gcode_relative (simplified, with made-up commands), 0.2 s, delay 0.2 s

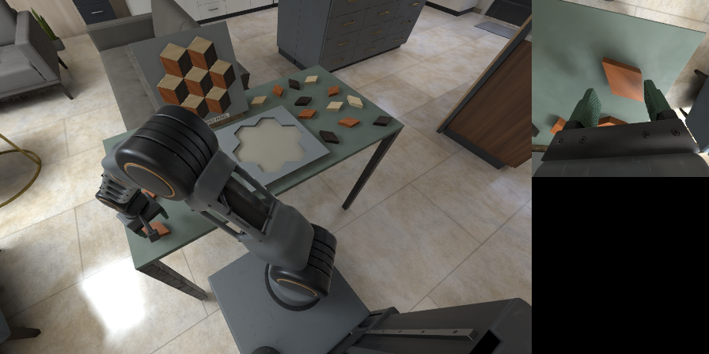R 423 278 886, 0 -1 -100, -33 94 -1, 68. Base. Camera 0 128 1530, 48 -31 -82, -54 -84 0

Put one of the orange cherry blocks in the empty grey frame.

G91 G1 X-0.2 Y0.4 Z-0.4
